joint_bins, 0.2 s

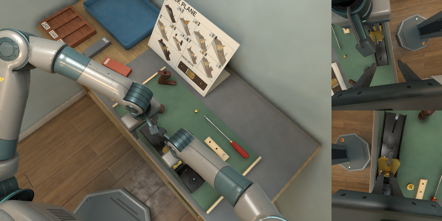R joints 116 34 -117 120 -76 69 3, 510 -147 60, 0 1 -100, 96 -26 0, 19. L joints 125 16 -111 105 -59 74 -27, 517 10 168, 0 0 -100, -96 27 0, 80. Torso joints 621. Base. Camera 324 -221 1012, 32 23 -92, 57 -82 0

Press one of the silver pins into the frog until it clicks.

132 130 133 127 135 131 125 39 128 128 128 129 128 128 128 159 128 128 128 128
